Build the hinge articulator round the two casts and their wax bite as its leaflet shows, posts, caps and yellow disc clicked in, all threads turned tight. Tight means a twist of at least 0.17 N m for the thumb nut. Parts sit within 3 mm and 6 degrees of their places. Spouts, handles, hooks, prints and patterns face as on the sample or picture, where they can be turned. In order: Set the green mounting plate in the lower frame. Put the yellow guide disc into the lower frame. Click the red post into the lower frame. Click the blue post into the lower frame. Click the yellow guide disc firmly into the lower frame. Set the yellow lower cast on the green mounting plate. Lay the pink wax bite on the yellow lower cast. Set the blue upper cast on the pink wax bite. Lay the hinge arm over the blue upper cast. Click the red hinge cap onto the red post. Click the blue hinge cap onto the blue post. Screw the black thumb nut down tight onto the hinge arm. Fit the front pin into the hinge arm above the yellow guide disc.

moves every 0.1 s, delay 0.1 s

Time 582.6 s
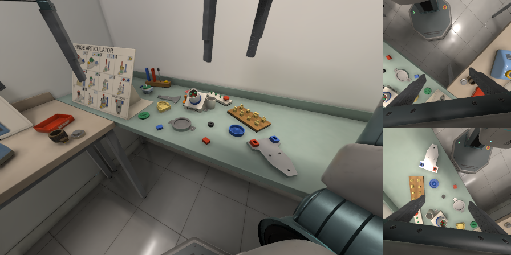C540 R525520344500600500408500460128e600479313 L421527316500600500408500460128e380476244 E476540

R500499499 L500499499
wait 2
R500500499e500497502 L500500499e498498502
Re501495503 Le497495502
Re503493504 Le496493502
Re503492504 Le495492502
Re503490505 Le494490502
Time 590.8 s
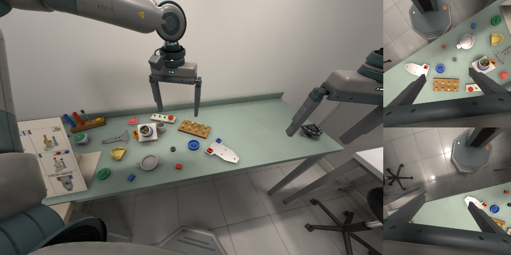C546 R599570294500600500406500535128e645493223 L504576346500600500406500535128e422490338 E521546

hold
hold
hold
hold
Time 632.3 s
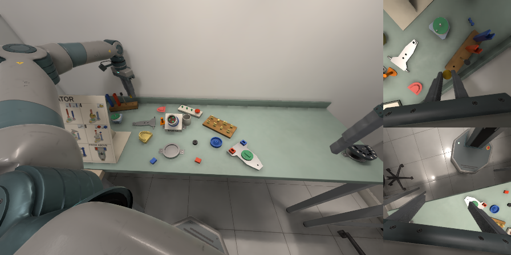C547 R604569286500600500410500543128e644493211 L408613423500600501419500558026e382536342 E525547

L558476462499518500500
L560482460499518500500
L562487460499519499500
L563490459499520499500e509482503
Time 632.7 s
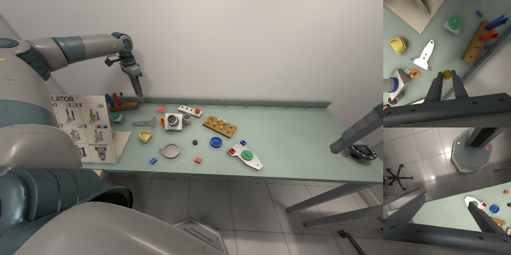C547 R604569286500600500410500543128e644493211 L427606411499600501432499573026e380533340 E525547

L564493459499521499500e515475505
L564495458499521499500e519472507
L563498458499522500500e521478509
L562499458499522500500e524483512
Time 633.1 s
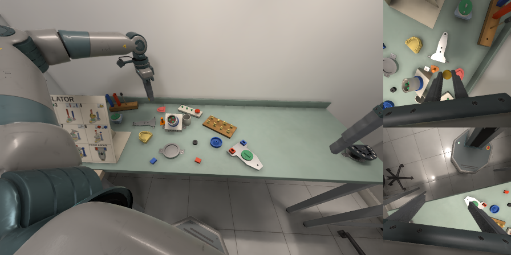C547 R604569286500600500410500543128e644493211 L447605398500600500451499587026e384526341 E525547

L562500459500523500500e527486514
L562501459500523499500e531487516
L563503459499523499500
L562504459499523499500
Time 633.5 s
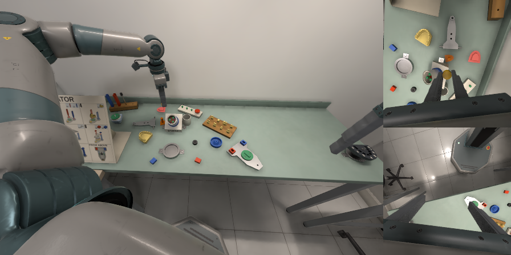C547 R604569286500600500410500543128e644493211 L469605384499600500478499598026e393521346 E525547

L563505460499524499500
L562505460500524499500
L562506460500524499500e551490518
L561507459500524500500
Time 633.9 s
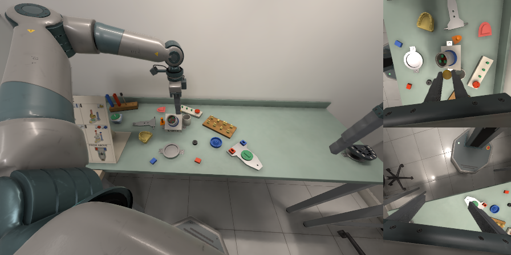C547 R604569286500600500410500543128e644493211 L487607373500600501501500600026e407518352 E525547

L562507459499523499500
L562508460499523499500
L561509460499523499500
L561510460500523499500e566496510
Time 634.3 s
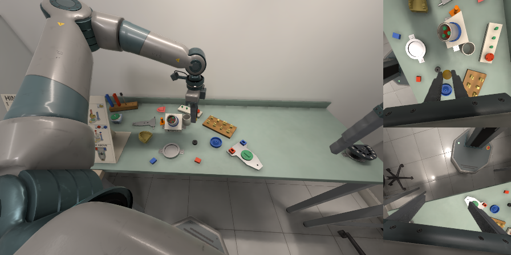C547 R604569286500600500410500543128e644493211 L509610359500600500530500595026e426516357 E525547

L561510460500523499500e570492505
L561510460500522500500
L561511460500522500500
L561512460500521499500
